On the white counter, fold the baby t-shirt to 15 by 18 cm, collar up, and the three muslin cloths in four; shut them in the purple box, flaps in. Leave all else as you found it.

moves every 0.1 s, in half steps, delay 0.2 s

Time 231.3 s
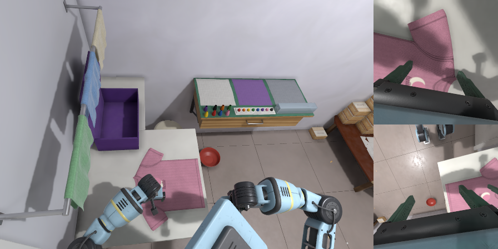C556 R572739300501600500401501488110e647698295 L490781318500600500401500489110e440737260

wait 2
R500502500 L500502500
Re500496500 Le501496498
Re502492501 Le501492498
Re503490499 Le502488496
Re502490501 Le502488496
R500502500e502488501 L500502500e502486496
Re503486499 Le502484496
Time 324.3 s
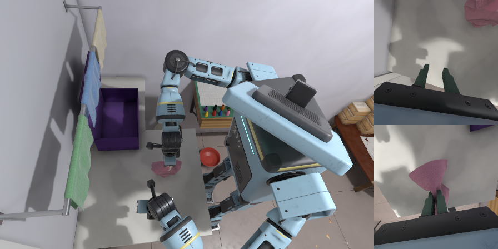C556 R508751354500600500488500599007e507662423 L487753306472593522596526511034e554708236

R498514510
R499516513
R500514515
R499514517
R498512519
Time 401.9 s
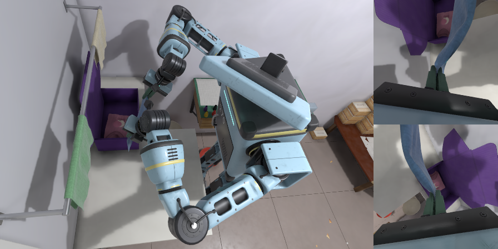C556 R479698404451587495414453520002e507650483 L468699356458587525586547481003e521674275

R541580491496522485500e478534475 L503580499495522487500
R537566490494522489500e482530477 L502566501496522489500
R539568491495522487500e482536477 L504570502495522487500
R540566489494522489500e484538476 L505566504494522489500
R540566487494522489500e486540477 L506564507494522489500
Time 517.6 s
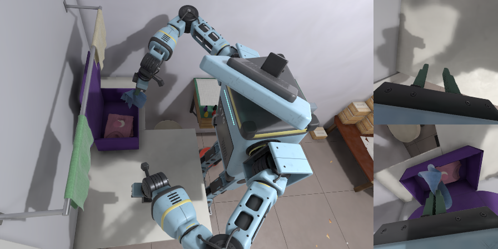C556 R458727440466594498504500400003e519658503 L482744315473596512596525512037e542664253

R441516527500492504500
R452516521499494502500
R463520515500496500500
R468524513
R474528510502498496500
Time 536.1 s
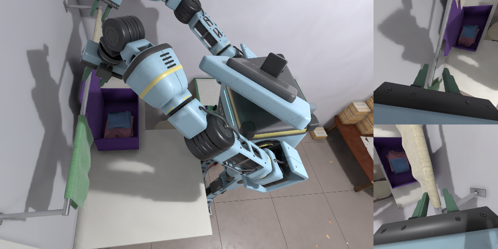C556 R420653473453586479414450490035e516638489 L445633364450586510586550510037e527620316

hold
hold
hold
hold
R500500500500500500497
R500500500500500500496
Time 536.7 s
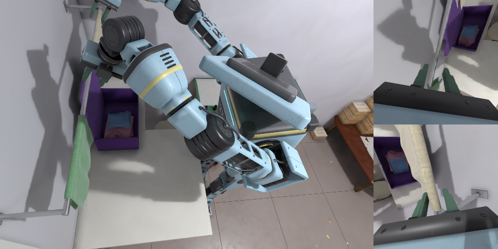C556 R419654472453586479414450490035e515638489 L445633364450586510586550510037e527620316

hold
R500500500500500500497
hold
R500500500500500500497
hold
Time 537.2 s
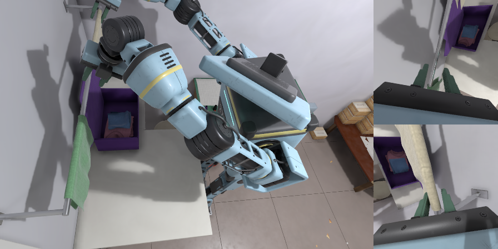C556 R419653472453586479414450490028e515638489 L445633364450586510586550510037e527620316

R500500500500500500497
hold
R500500500500500500497
hold
R500500500500500500497
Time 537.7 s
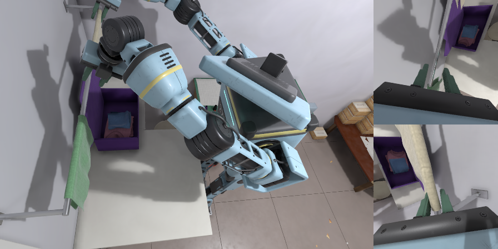C556 R419653472453586479414450490019e515638489 L445633364450586510586550510037e527620316

hold
R498500499500500500497
R498500499
hold
hold
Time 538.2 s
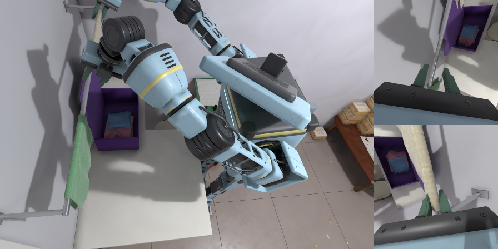C556 R420654472453586479414451490017e515638489 L445633364449586510586550510037e527620316

hold
hold
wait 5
R500500489
R501500478
R501500472
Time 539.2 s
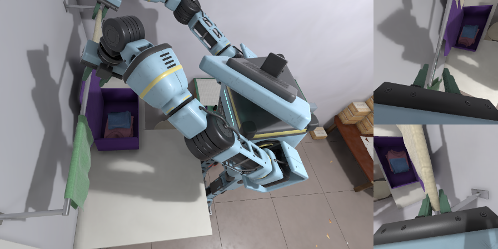C556 R420654472453586479414450490017e516638489 L445633364449586510586550510037e527620316

R502502466
R500502465
R501502468
R501502468
R500502465
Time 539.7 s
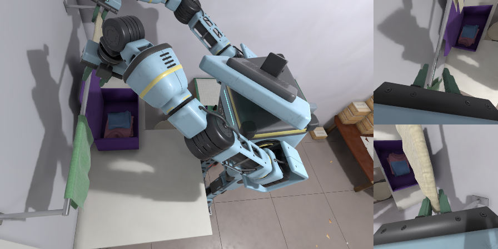C556 R421653466453586479414450490017e516637489 L445633364450586510586550510037e527620316

R500502465
R500502465
R500502465
R500502465
R500502465
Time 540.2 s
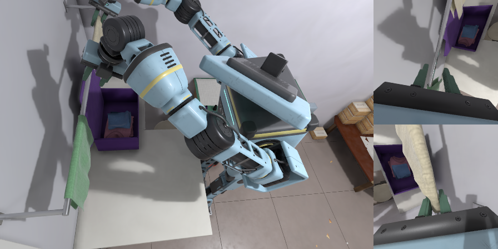C556 R422653459453586479414450490017e516637488 L445633364449586510586550510037e527620316

R500502465
R500502465
R499502467
R499502478
hold
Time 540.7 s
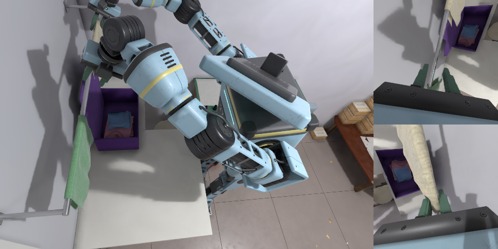C556 R422653452453586479414451490017e515636487 L445633364449586510586550510037e527620316

hold
hold
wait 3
L499500513503500503500
L501500529504502506500
L500502535503504508500e507494503
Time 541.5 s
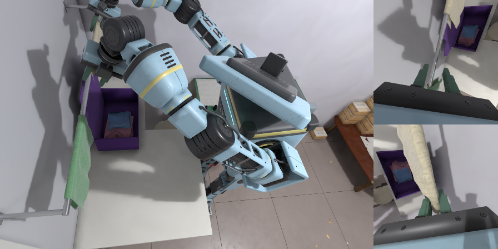C556 R423653451453586479414451490017e515636487 L445633365449585511586550510037e527620316

L498502534505504509500
L498502534505504509500
L496506535506504507500
L496504535506504507500
L496504535505504509500
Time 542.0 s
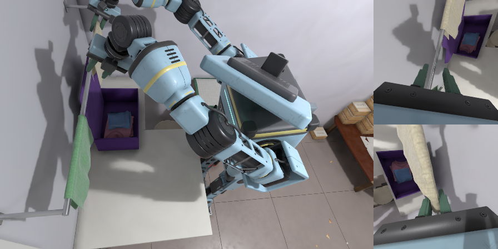C556 R423653451453586479414450490017e515636487 L446633375443581516582556509037e527620317

L496504535505504509500
L493504536503504508500
L492506538503504508500
L490508537505504509500
L489512536505504509500
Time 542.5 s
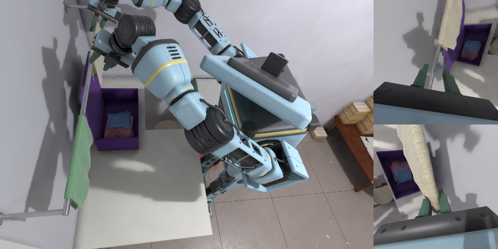C556 R423653451453586479414450490017e515636487 L444634386438575521578562509037e527621321

L487514536505504509500
L484516537505506509500
L482518536505506509500
L482520538505504509500
L480520535505504509500
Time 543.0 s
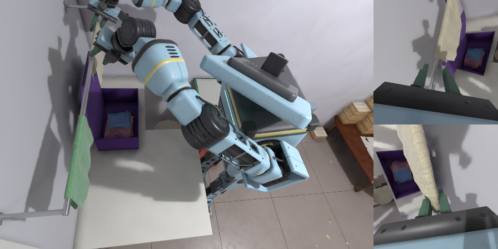C556 R423653451453586479414450490017e515636486 L441638396433569527573568508037e525623324

L487514520
hold
L499498497
hold
hold
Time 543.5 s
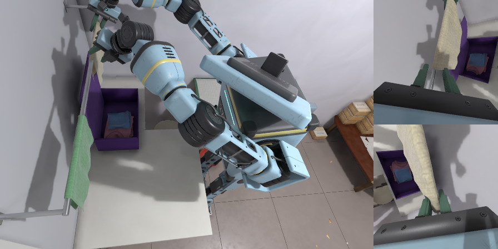C556 R423653451453586479414450490017e515636487 L439641401431566530571570508037e523626327

hold
hold
L498502495
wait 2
L498500499
hold
L496504500
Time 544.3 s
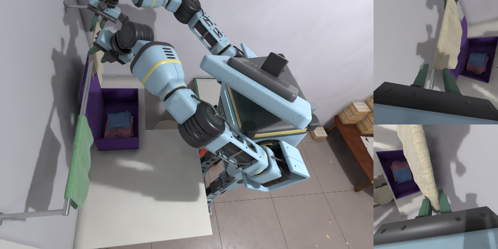C556 R423653451453586479414450490017e515636487 L438641401431566530571570508037e523626327

L490512502
L485518504499500502500
L484520506
L484520506
L484518506
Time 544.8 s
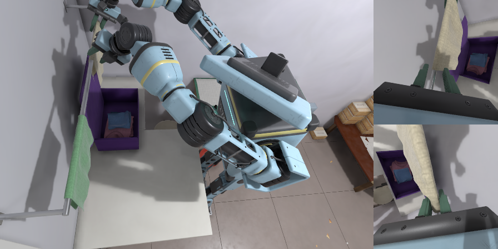C556 R423653451453586479414450490017e515636487 L436643402431566529570571508037e522628329

L485516504
L487516505
L487516505
L487516505
L488514502
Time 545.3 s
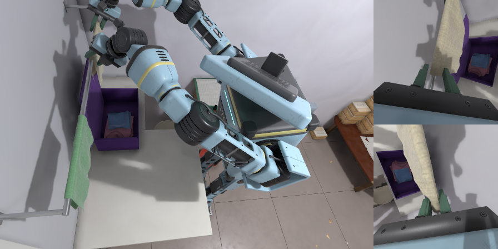C556 R423653451453586479414450490017e515636487 L433648404431566530570571508037e521631332

L490512502
L495510502
L499508502
L501506498
L501504498
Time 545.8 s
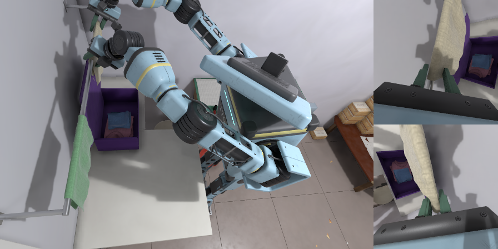C556 R423653451453586479414450490017e515636487 L431651405431566530570571508037e520633333

L501504498
L500506500501500498497
L500508500501500498509
L499512502
L497510503
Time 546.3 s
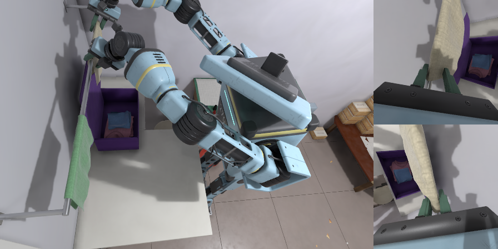C556 R423653451453586479414450490017e515636487 L431652405430565530570571509035e520633333

L494512504
L494512504
L493512506
L494510504
L497508503
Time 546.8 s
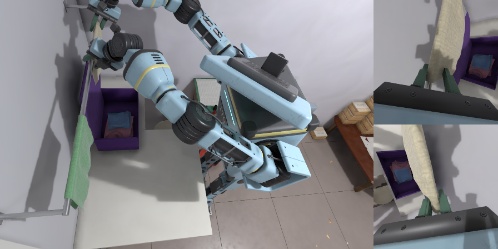C556 R423653451453586479414450490017e515636487 L429653405430566530570571509037e519635335

hold
hold
hold
hold
hold
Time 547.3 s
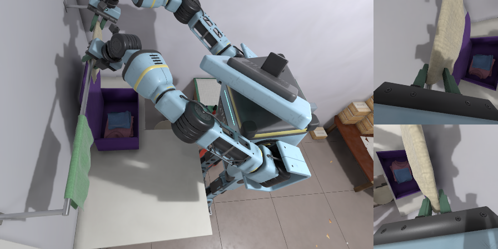C556 R423653451453586479414450490017e515636487 L429654406431566530570571509037e519635335

hold
hold
hold
hold
hold
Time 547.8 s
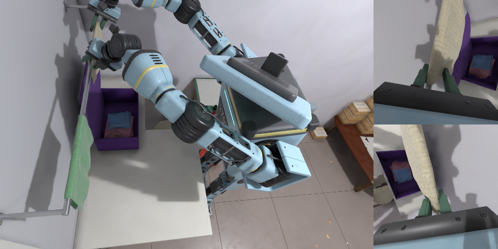C556 R423653451453586479414450490017e515636487 L429654406431566530570571509037e519635335

hold
L504502502
L504500500
L504500500
L504500500500500500497
L500498500
L500500500498500499497
L496498500
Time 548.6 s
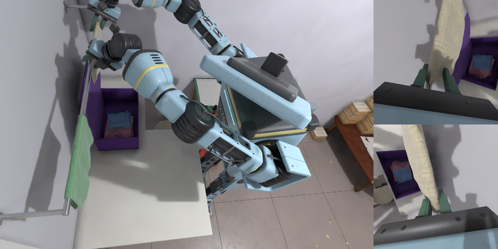C556 R422653451453586479414451490017e515636487 L429653406430565529570571509034e519635335

L494500499
L494500499e497514503
Le494516499
hold
L497502497e494510498
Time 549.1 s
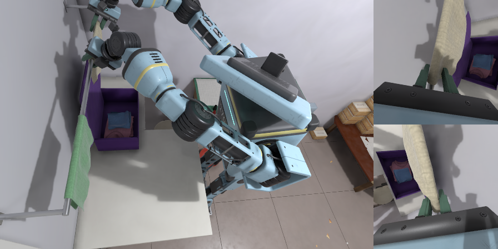C556 R423653451453586479414450490017e515636487 L428653406431566529570571508031e519637337

L494500498503500499497
L493502497
L496500498500500500500e498510504
Le495514502
L498502499
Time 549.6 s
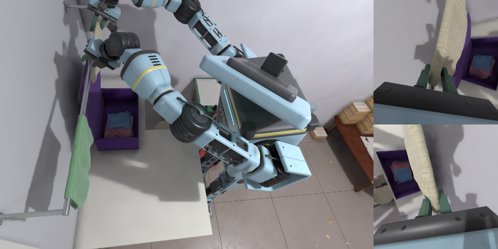C556 R423653451453586479414450490017e515636487 L427652406431566530571570509028e518639337

R496502494 L494504498
L494500498
L496500498500500500497
hold
L498502499
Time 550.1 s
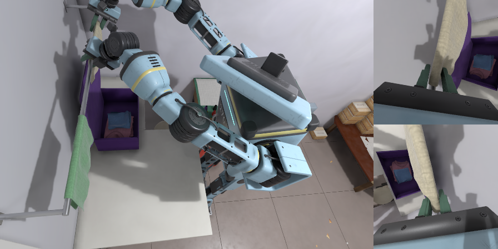C556 R423653451453586479414451490017e515636486 L427652406431566529570571508028e517640338

hold
hold
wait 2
R496502494499500502497 L499502497500500500497
hold
R496502494500500500500 L496500498500500500497
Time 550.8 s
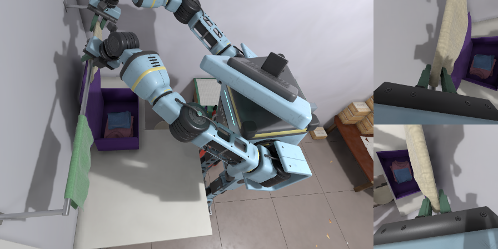C556 R423653451453586479414450490017e515636487 L427653406431566529570571508025e517640338

hold
L498502499500500500497
hold
L501504498501500498497
hold
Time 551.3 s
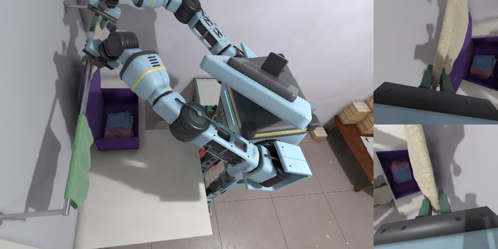C556 R423653451453586479414450490017e515636487 L427652406430566529570571508018e517640338

L501504498500500500497
hold
hold
hold
R497502497
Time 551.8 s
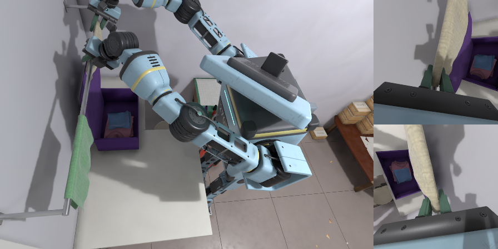C556 R422653451453586479414450490017e515636487 L427652406431566530570571508017e517640338

R496502498
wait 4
R498498499 L503502499
R498496499 L504500500
R501494498 L506498501
R501492498 L507496499
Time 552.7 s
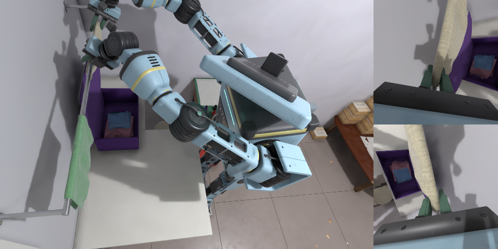C556 R422653451453586479414450489017e515636487 L427652406431566529570571508017e517640338

R503490499 L508496501
R503490499 L508496501500500500497
R502490501 L508496501
R502488501 L510494502
R504486500 L510494502
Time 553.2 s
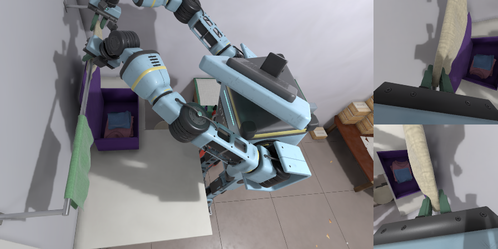C556 R423653451453586479414450489016e516636487 L428651406431566529570571508016e518639337

R504486500 L510494502
R502490501 L510496502
R502490501 L510494502
R504488500 L510494502
R504486500 L509494504
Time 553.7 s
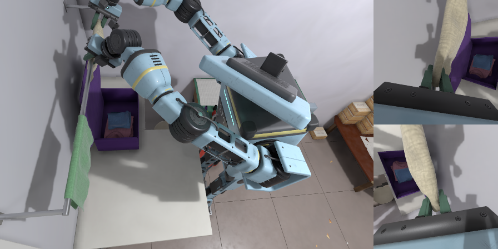C556 R424651451453586479414451489016e516635487 L429650406430566529570571508016e518638337

R504488502 L509494504
R502488501 L510494502
R502488501 L510494502
R503488499 L510494502
R503488499 L510494502
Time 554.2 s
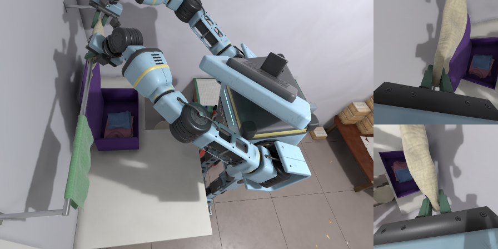C556 R425649451454586479414451489016e516634487 L430649406430566529570571508016e518638336

R503488499 L510494502
R504488500 L510494502
R504486500 L510494502
R504486500 L510494502
L510494502
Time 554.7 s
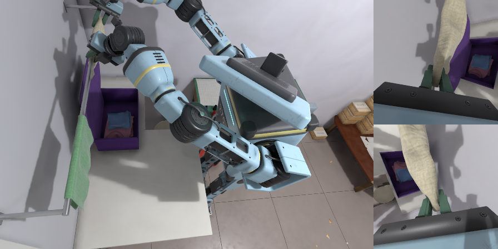C556 R426648452454586479414451489016e517634487 L431648406430566529570571508016e518637336

R502490501
R500492500
hold
hold
hold
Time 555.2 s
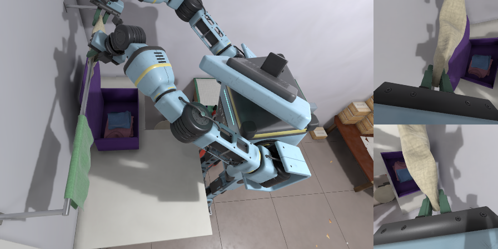C556 R426647452454586479414451489016e517633487 L432647406430566529570571508016e519636336

hold
hold
hold
R500492500499500502496 L506498502501500498496
hold
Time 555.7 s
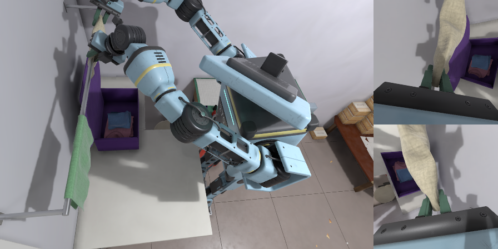C556 R426647452454586479414451489016e517633487 L432647406430566529570571508016e519636336

R501490498 L508496501500502500500
R503490499
L508494501
R503488499 L510494502
hold
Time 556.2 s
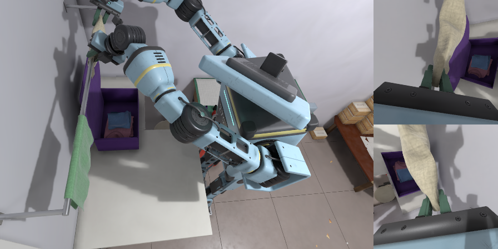C556 R426647452454586479413451489016e517633487 L432647406431566530570570508016e519636335

R503488499 L510494502
R503488499
L508496501
R503488499 L510494502
hold
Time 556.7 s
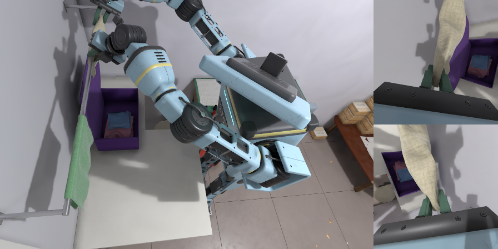C556 R427646452454586479413451489016e517633487 L433646406431566530570571508016e519636335

R503488499 L510494502
hold
R503490499
L504500502500500500496
R498496499499502502496 L500504500501500498497
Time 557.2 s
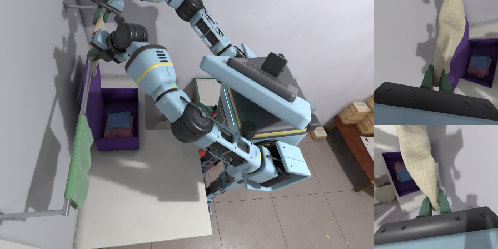C556 R427645452453586479414451489015e518633487 L434645407430565530570571508012e519635335

R494504499500502500497
R496502500500500500500 L496504498498500499497
R494504499500500500497
L494504499
hold
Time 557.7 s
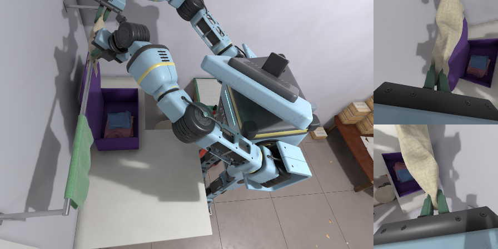C556 R428644452453586479414450490010e518632487 L435645407431566530570571508007e519635335

L494504499501498498497
hold
L491502496500500500500
hold
hold
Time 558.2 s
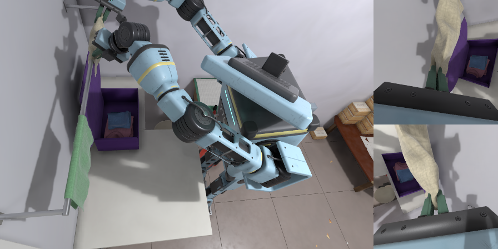C556 R428644452453586479414450490010e518632487 L435645407431566530571570508003e519635335

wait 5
L491500496
R494504499
R496504500 L493500497
R496502500
L493498497
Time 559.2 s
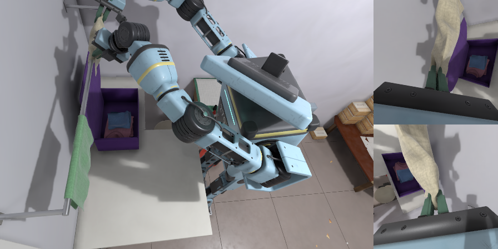C556 R428644452453586479414450490009e518632487 L435645407431566530571570508003e519635335

R496502498 L494498498
R498502499 L494498498
hold
R498500499 L496498498
hold
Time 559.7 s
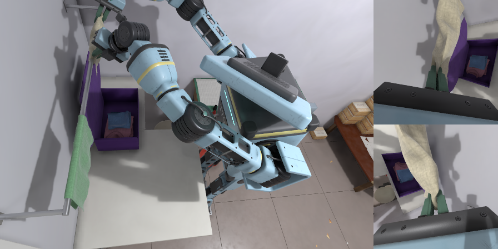C556 R428644452453586479414450490009e518632487 L435645407431566530571570508003e519635335

R500500500
hold
hold
hold
hold
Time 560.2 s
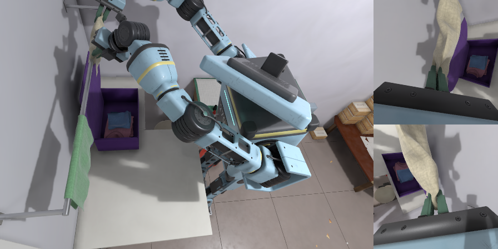C556 R428643452453586479414450490009e518632487 L435644407431566530571570508003e519635335

hold
hold
hold
hold
hold
